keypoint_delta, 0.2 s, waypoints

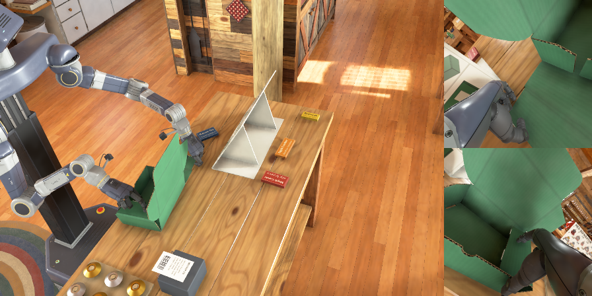R -427 1094 940, 19 97 -17, 92 -24 -31, 96, tips 15 -12 123, 23 98 127, 6 107 125, -10 40 66, -22 39 59. L -236 1167 1244, -18 97 14, -75 -23 62, 25, tips 16 -19 106, 16 -75 107, 6 -44 74, -10 -40 66, -21 -39 60. Base. Camera 1169, -6 66 75, 100 9 0

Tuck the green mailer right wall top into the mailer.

R505514500495494503477513510t500500500i500498500m502484502r500501501l501500501 L487504503499499502499500502t500499500i500500501m500500500r500500501l500500500 B500500500
